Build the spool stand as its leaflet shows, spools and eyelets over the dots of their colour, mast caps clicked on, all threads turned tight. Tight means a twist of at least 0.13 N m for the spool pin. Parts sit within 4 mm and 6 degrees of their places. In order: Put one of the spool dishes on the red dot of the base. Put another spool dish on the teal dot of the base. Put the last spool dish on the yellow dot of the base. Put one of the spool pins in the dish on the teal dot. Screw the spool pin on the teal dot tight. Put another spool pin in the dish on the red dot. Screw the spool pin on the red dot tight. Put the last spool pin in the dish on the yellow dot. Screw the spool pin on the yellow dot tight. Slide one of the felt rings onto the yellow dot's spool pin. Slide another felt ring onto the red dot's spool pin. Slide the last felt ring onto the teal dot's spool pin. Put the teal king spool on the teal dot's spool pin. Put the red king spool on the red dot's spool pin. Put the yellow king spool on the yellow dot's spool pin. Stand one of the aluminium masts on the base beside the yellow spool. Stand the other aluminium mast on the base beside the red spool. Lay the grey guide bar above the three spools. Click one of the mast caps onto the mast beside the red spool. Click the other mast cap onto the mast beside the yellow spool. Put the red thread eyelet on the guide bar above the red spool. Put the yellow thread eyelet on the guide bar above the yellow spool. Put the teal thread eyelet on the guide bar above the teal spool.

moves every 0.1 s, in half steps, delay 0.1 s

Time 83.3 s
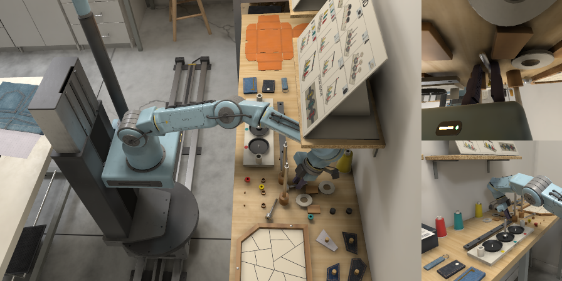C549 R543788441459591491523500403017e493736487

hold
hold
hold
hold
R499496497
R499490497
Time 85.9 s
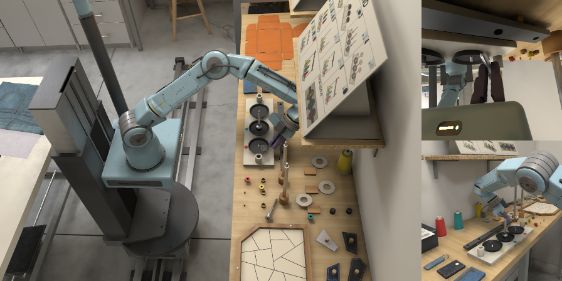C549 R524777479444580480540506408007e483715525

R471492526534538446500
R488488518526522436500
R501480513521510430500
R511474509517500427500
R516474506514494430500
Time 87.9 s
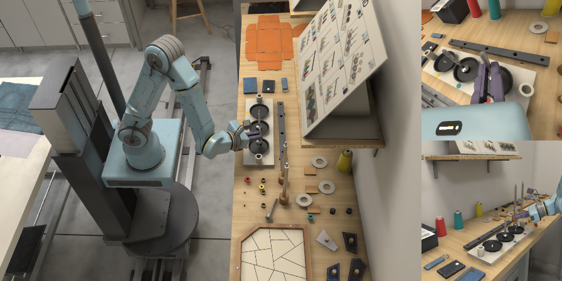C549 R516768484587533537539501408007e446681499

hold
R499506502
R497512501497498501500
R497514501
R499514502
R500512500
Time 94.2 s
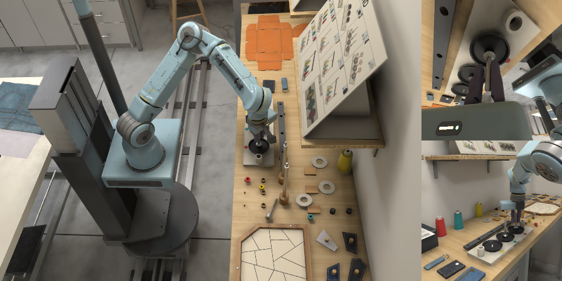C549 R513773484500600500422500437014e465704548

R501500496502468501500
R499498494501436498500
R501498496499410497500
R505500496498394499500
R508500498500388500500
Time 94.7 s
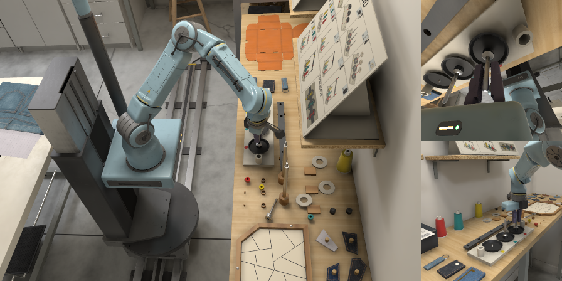C549 R513773483500600500465500406014e461697542

R507498500500388500500
R506498502500388500500
R505500503500388500500
R505500503500388500500
R504498505500388500500
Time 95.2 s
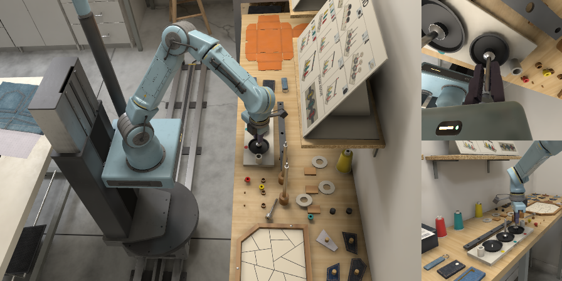C549 R515773484500600500565500424014e455688528

R504498505501388498500
R501500506501388498500
R501500506500388500500
R498500506498388499500
R497500505498388499500
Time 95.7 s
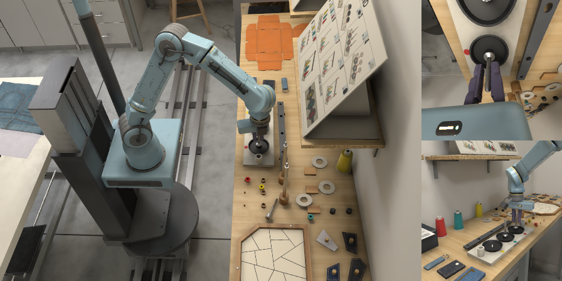C549 R516773485500600501598500521014e451684517

R497500505500388500500
R497500505500388500500
R495500504500388500500
R493498503498388499500
R494500501498388499500
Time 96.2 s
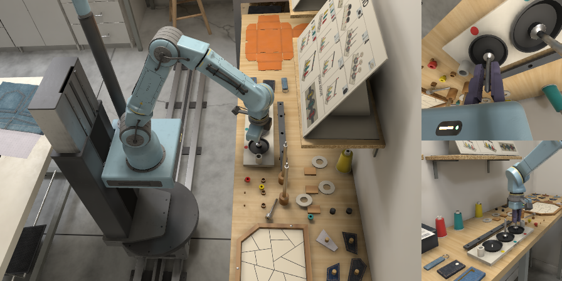C549 R515773486500600500530500596014e447681509

R493500500500388500500
R494500498500394500500
R495500497500394500500
R495500497500392500500
R496500495500392500500
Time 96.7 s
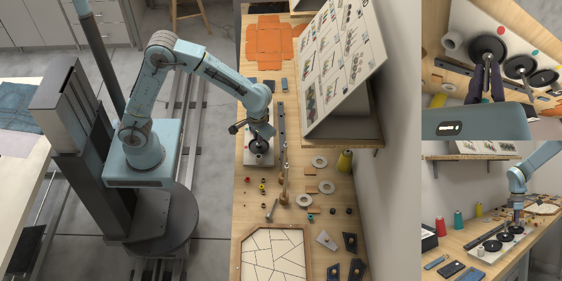C549 R513773486499600500433499574014e445680502

R496500495499394497500e494498487
R497500493501394498500
R499500494500394500500
R502500494500408500500
R504500498500434500486
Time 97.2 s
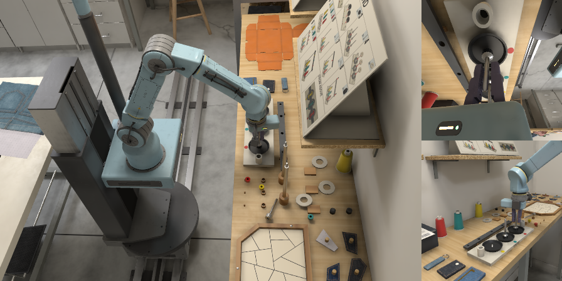C549 R512773484500600500401500483014e443680497

R506500499500460500500
hold
R497500498500498500500
hold
R496500499500522500500
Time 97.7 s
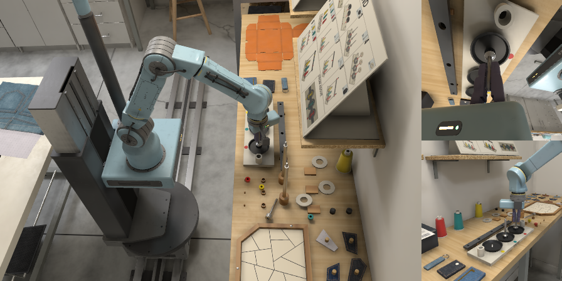C549 R514773485500600500409500459007e444680495

R496500499500556500500
R496500502500582500500
R496502502500600500500
R496502502500608500500
R496502502500612500500
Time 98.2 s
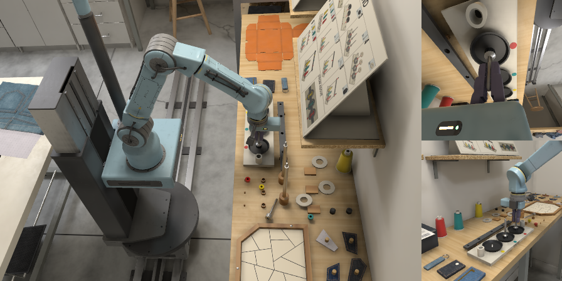C549 R514773485500600500402500522007e444680498

R498502503500610500500
R499502502500610500500
R499502502502612501500
R499502502502610501500
R499502502500612500500
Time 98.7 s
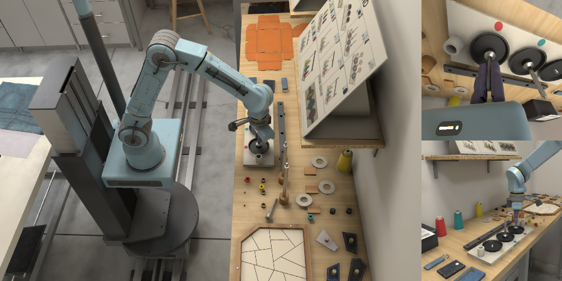C549 R514773486500600500467500594007e446680504

R499502502500614500500e508504532
R500502500502616501500
R498502499502618501500
R498502499502616501500
R498502499502616501500
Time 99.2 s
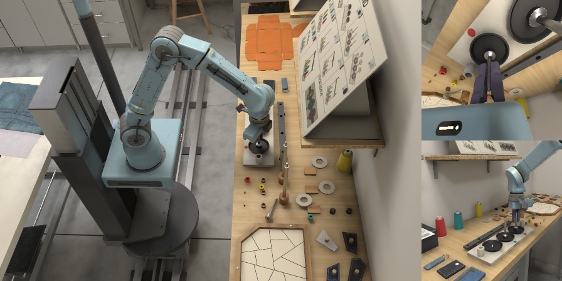C549 R515773485500600500565500576007e448682511

R498502499502616501500
R498502499502616501500
R497502498502616501500e513512538
R497502498503616499500
R497502498503616499500
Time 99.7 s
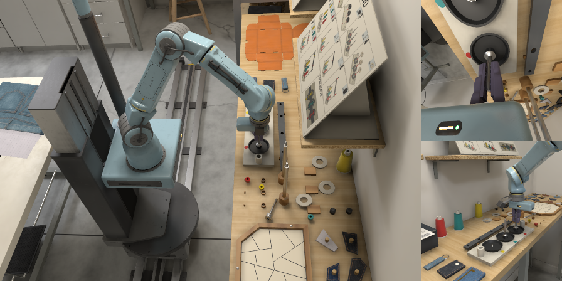C549 R515773484500600500598500479007e451684519

R496504499503616499500
R496504499503616499500
R496504499503616499500
R496504499502616501500e523530552
R494504501500616500500
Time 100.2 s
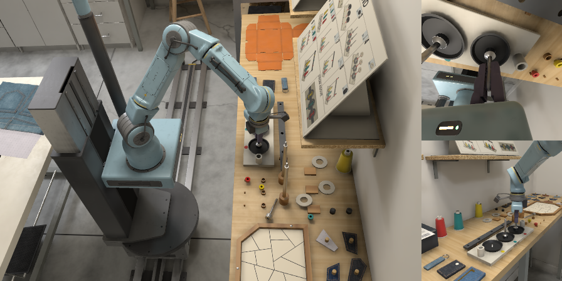C549 R515773484499600500529500404007e455689530

R494504501500616500500
R494504501502616501500
R494504501500608500500
R496504502500582500500
R496504502500554500500
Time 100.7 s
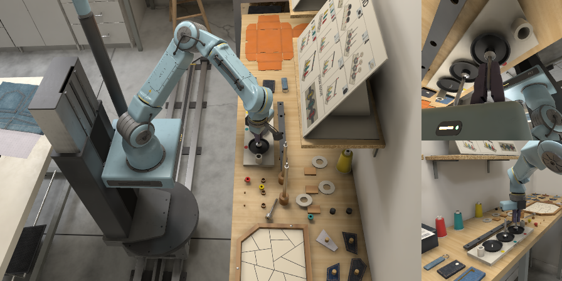C549 R514773484500600500435500424007e462699544

R497504501500528500500
hold
hold
R497504501500502500510
R497504501500502500507
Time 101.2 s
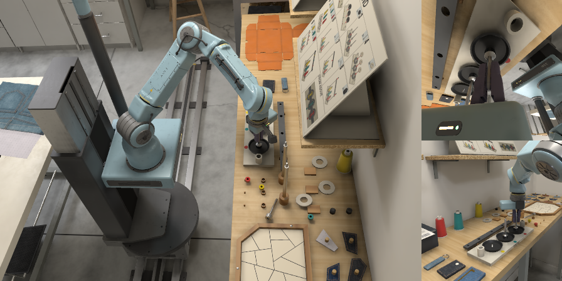C549 R514773484500600500423500436007e464703547

hold
R500500500
R501498498501492498500
R499498497501462498500
R499498494500430500500
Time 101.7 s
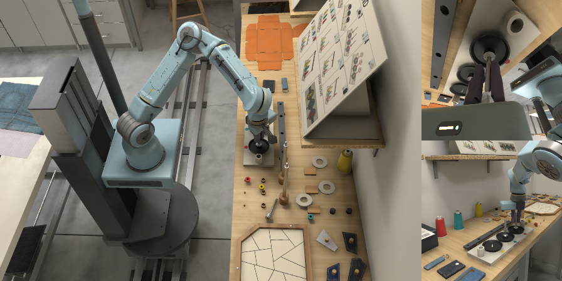C549 R513774484500600500427500432014e464703547

R502500494500406500500
R505500496500392500500
R506498499498388499500
R506498502498388499500
R506498502500388500500
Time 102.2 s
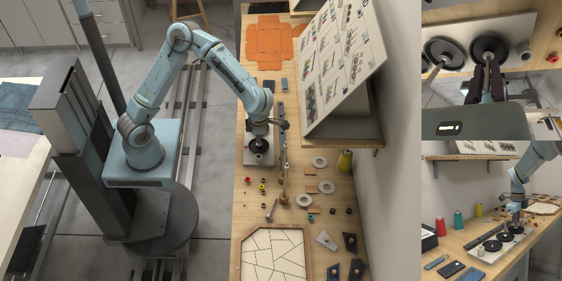C549 R514774483500600500512500401014e458692535

R506500502500388500500
R505500503500388500500
R504500505500388500500
R504500505500388500500
R501500506500388500500
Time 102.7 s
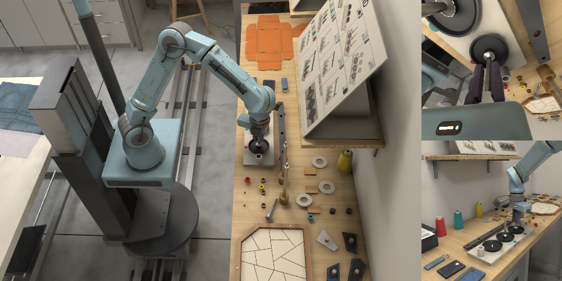C549 R515774484500600500592500462014e453686522

R500498507500388500500
R498498506500388500500
R498500506500388500500
R497500505500388500500
R495500504500388500500
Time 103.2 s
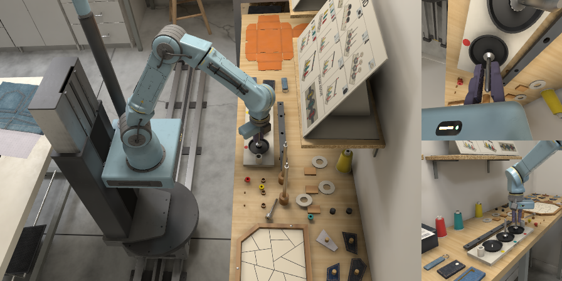C549 R515773486500600500578500563014e449682513

R493500503498388499500
R493500503498388499500
R494500501500388500500
R496500499500390500500
R494500498500392500500
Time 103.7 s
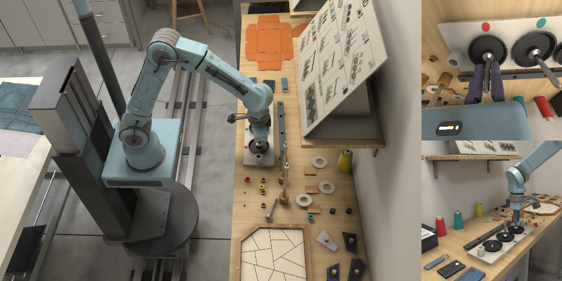C549 R514773486500600500483500599014e446681506

R495500497500394500500
R496500495500392500500
R494500494501394498500
R496500495501394498500e493498486
R499500494500394500500
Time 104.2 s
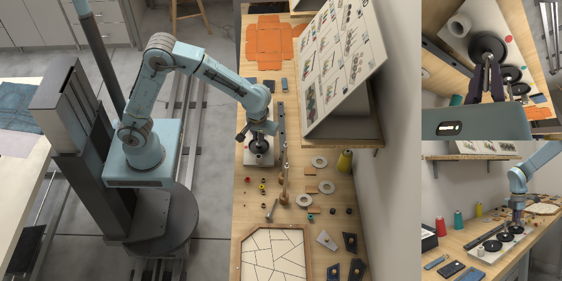C549 R512773485500600501407500538014e444680499

R501500496498394499500
R502500494498414499500
R504500498500440500486
R504502501502466501500
hold
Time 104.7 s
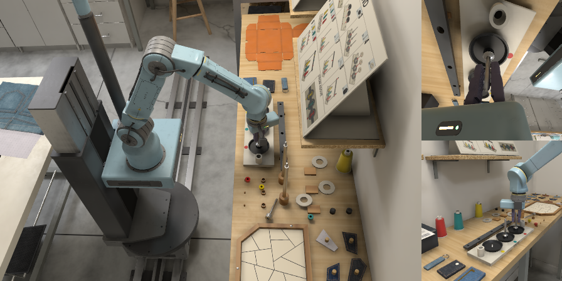C549 R513773484500600500408500462011e443680495

R498500499
R497500498500504500500
R496500499500528500500
R496500499500560500500
R496500502500588500500
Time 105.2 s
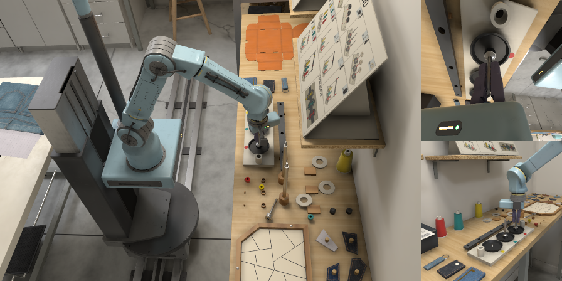C549 R514773485500600501404500472007e444680495

R496500502500602500500
R496500502500608500500
R496500502500610500500
R498500503500610500500
R499500502500612500500
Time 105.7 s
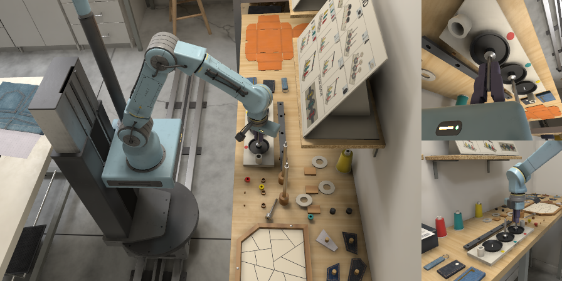C549 R514773485500600500421500562007e445680500

R499500502500610500500
R499500502502610501500
R499500502502612501500
R499500502500614500500e509504530
R500500500502616501500
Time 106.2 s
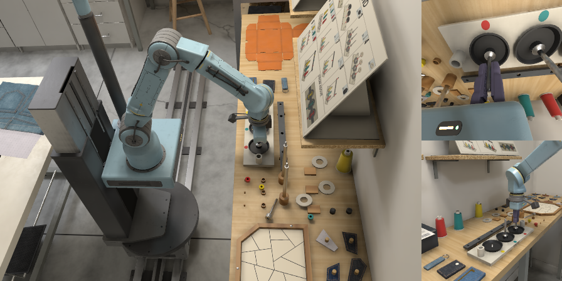C549 R515774485500600500512500599007e447681506

R498500499502614501500
R498502499502614501500
R498502499502618501500
R498502499502616501500
R498502499502616501500e513510538
